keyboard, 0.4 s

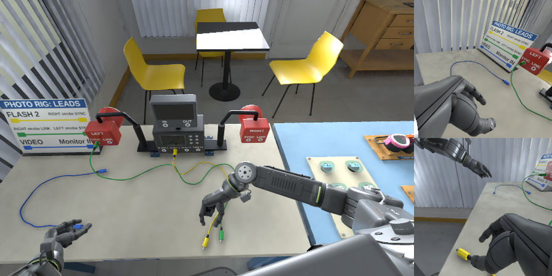R 10 629 171, -11 72 -68, -99 -1 16, 14, tips 12 21 104, 14 59 106, 6 36 61, -8 34 53, -18 33 46. L -351 557 149, 37 63 68, 93 -17 -34, 15, tips 12 -20 104, 12 -59 105, 6 -37 63, -8 -34 56, -18 -33 50. Base. Head -15 50. Camera 686, 0 77 64, 100 0 0

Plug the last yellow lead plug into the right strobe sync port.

R> d1 r4 w8 index -1 0 -1 ring 0 0 2 little 0 0 2
